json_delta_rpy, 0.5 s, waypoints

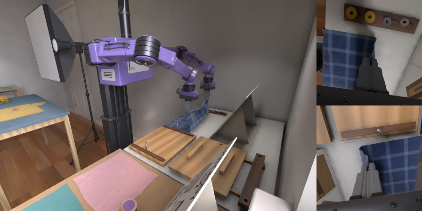R 420 72 916, 0 0 -100, -100 9 0, 2. L 449 373 916, 0 0 -100, 100 -9 0, 2. Base. Camera 721 -742 1239, -50 80 -32, 85 52 -3

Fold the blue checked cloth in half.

{"right": {"position": {"x": -84.7, "y": 9.7, "z": -33.7}, "rotation": {"roll": 0.0, "pitch": -0.1, "yaw": 0.7}, "grip": 0.00}, "left": {"position": {"x": -89.2, "y": 10.1, "z": -34.7}, "rotation": {"roll": 0.1, "pitch": 0.0, "yaw": 0.5}, "grip": 0.00}}
